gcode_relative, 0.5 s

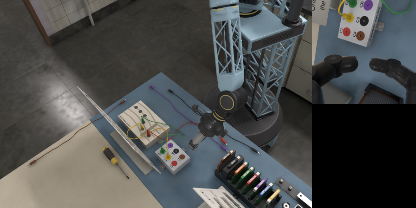R 573 514 131, 48 -8 -87, -78 -49 -39, 17, tips 0 -22 158, 30 122 160, 0 19 160, -30 124 157. Base. Camera 817 1086 1157, -12 -63 -77, -93 34 -13

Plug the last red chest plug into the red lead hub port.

G91 G1 X-44.6 Y-9.5 Z-11.2 A17.6 B8.8 C1.5 S17.2
